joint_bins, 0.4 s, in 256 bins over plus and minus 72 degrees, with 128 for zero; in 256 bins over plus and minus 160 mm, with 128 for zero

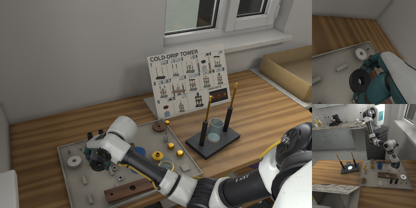R joints 24 9 88 2 -74 11, 567 -310 84, 0 0 -100, 98 -20 0, 53, tips 15 12 125, 24 80 125, 6 79 125, -10 41 57, -22 41 51. Torso joints 372. Base. Camera 159 218 825, 29 -75 -60, -92 -38 4

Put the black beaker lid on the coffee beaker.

129 144 154 146 102 130 101 128 128 128 128 128 128 128 128 128 128 129 127 128 128 128 128 128 128 128
